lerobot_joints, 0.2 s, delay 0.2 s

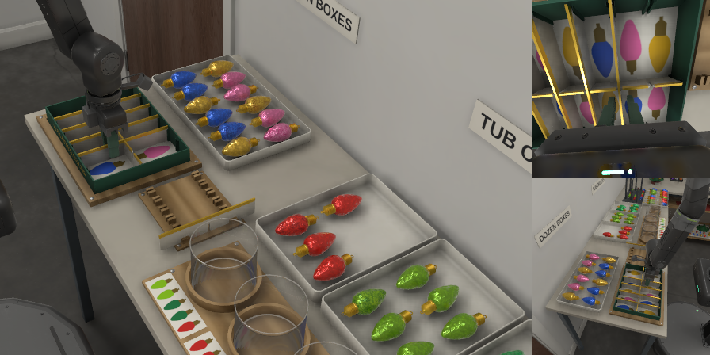R joints -16 51 114 0 15 16, 413 36 794, 0 0 -100, 0 -100 0, 20. Torso joints 490. Base. Camera 54 -1092 1722, 42 63 -66, 85 -53 4
{"j1.pos": -16.4, "j2.pos": 51.3, "j3.pos": 113.8, "j4.pos": 0.3, "j5.pos": 15.1, "j6.pos": 16.1, "grip.pos": 18, "t1.pos": 490.2, "forward.pos": 0.0, "left.pos": 0.0, "turn_left.pos": 0.0}

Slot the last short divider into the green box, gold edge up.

{"j1.pos": -16.5, "j2.pos": 49.9, "j3.pos": 114.1, "j4.pos": 0.3, "j5.pos": 16.1, "j6.pos": 16.2, "grip.pos": 18, "t1.pos": 490.3, "forward.pos": 0.0, "left.pos": 0.0, "turn_left.pos": 0.0}
